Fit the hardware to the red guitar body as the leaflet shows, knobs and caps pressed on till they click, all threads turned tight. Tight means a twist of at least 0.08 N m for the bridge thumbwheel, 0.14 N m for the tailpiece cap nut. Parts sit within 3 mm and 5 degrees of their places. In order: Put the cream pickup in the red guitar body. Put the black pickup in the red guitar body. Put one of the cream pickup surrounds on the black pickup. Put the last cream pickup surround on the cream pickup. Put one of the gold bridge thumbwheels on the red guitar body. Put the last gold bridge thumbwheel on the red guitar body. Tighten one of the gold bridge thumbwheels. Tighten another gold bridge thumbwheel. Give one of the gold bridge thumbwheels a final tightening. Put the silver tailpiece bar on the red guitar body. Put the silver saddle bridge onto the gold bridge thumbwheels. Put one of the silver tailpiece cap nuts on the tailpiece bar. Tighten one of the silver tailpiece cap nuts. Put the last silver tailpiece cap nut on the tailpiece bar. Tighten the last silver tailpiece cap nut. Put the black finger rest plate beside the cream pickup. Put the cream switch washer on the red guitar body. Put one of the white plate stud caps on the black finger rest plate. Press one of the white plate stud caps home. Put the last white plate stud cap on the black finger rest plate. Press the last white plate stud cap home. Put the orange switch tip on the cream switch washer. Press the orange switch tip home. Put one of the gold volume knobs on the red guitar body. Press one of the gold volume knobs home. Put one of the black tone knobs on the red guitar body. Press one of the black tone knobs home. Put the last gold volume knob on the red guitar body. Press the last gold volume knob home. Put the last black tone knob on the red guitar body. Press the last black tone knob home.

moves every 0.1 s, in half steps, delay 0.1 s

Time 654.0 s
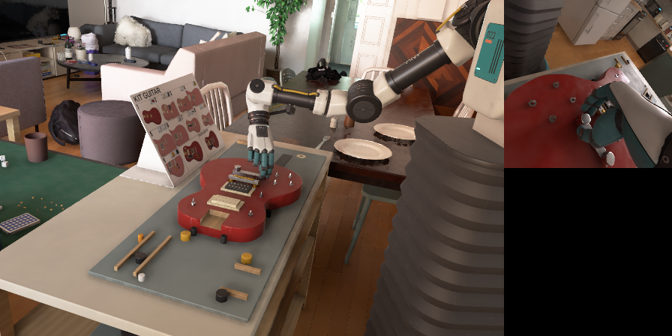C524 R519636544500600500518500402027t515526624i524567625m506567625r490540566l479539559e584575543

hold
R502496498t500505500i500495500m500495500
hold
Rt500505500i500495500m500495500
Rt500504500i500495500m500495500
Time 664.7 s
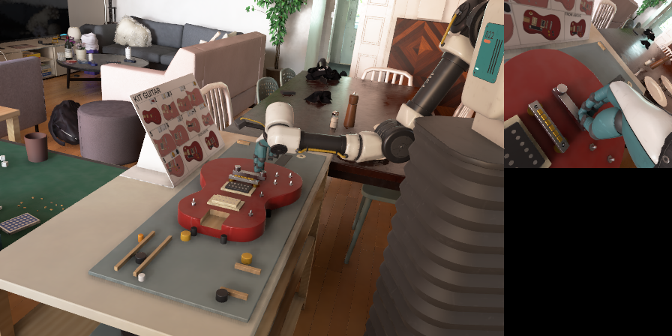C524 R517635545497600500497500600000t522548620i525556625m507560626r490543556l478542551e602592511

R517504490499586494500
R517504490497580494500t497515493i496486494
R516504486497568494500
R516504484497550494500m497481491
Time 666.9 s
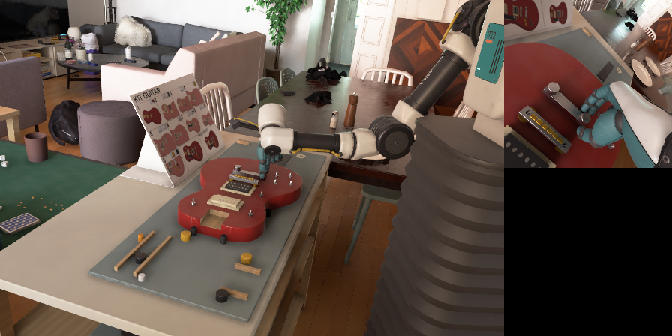C524 R519636544500600500506500600027t514526624i523567625m506568626r490541566l478539559e598590510

hold
hold
hold
hold
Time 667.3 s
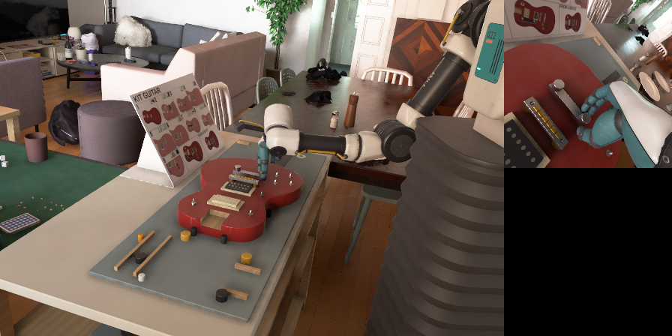C524 R519636544500600501495499600027t514526625i523567625m506568626r490540566l478539559e600591510

Rt501506500i500496500m501494500
hold
Rt500505500i500495500m500494500
Rt500505500i500495500m500499499
Rt500505500i501500500
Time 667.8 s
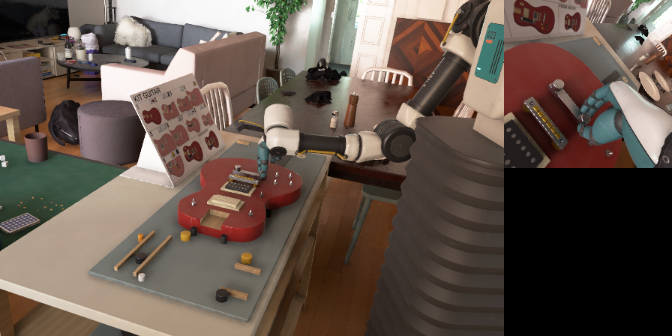C524 R519636544500600501496499600017t515531625i523563625m507563626r490540566l478539559e600591510

Rt500505498i500497499m500495498
Rt502519493i498490497m499488496r500501498l501500499
Rt504531486i497483494m499481492r500500497l501500497
R502496498500506502500t504534483i497482492m499480490r500500497
R500496498500516502500t505535482i497482492m499480490r500500497l501500497
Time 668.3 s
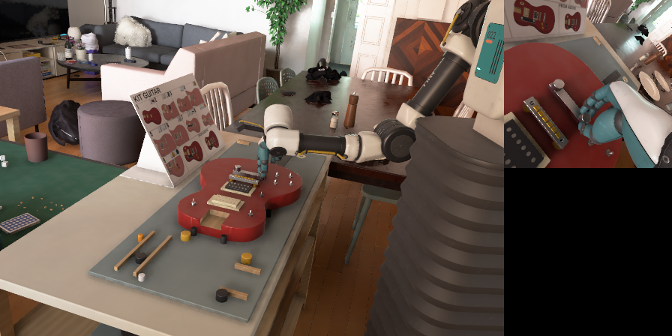C524 R519636544500600501496499600012t515534624i524561625m506561625r490540564l479539558e600591510

R495496497498530500500r500500497
R495494497498542500500i496484493r500500497l500500498
R495494497498550502500i496484494r500500497l500500498
R497494496500554502500
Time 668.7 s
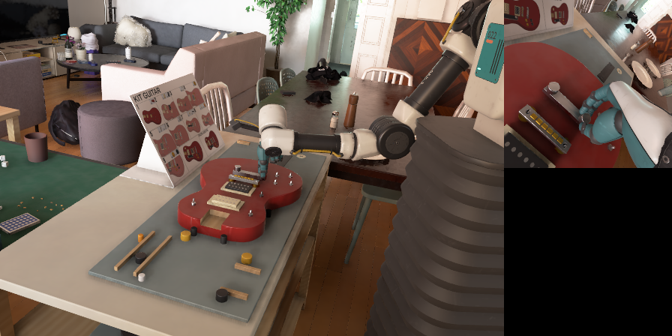C524 R519636544500600500513500599011t513534624i525559624m510561625r490540561l479539555e595588510

R499494496498554500500t509535482i496485494m495479490r500501497l500501498
R500494498498552500500
R502494498498546500500t513534483m495477489
R503494495500538500500t516534483m497476488r499501499l500501499
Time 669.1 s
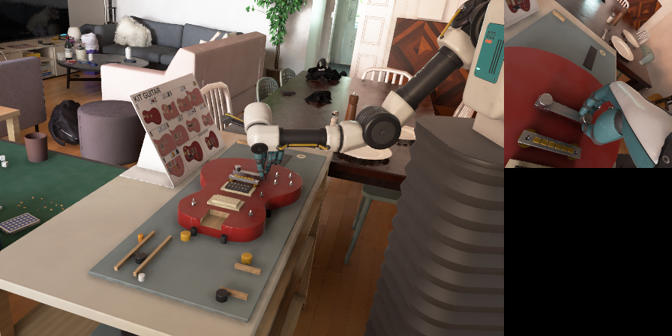C524 R518636544500600500547500588010t508536623i524557624m508563626r491541557l479540552e586582510

R503494495500528500500
Rt518534482m493476487r499501499l500501499
R501494496498506500500
Rt520535482r500502499
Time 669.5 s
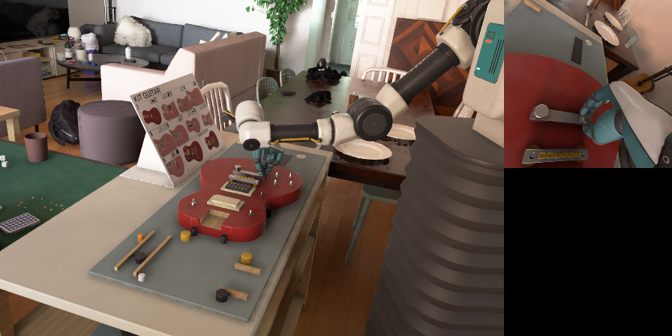C524 R518636545500600501563499578010t507536623i523558625m509563626r490542556l478541551e581578511

hold
R501494496t516529488i498488495m495478489r500501500
Rt507512497i499495498m497492497r500499500
R501494496498500500500t500499500i500501500m500501500
R501492494498496500500t500497500i499503500m500503500
R501492496500492500500t500495500i500504500m501504500
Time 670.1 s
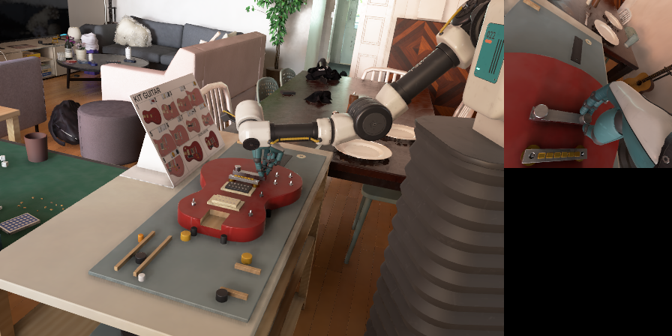C524 R518636544500600500562500578014t507534623i524560625m510565627r490542556l478542551e581578511

R503490495500492500500t504489501i500509500m499507499r500498503l500499501
R504490497500494500500t506492501i500509500m498505498r500498506l501498505
R502486500500490500500t506496501m497501499r500499505l500499504
R502482500500486500500i499500500r500500503l500500504
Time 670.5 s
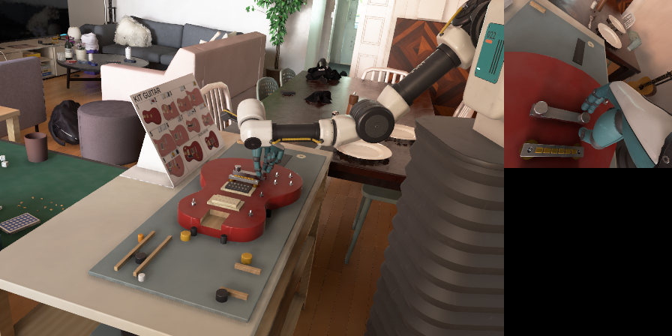C524 R518635544500600500558500581031t512525624i524570625m509572625r490540560l478540554e582580511

R502476498500480500500t502500500i500498500m498498500r500500502l500499504
R502472498500478500500r500500502l501499504
R502476500500490502500t501500500i500499500r500500502
R502484500500506500500m500499500r500500502
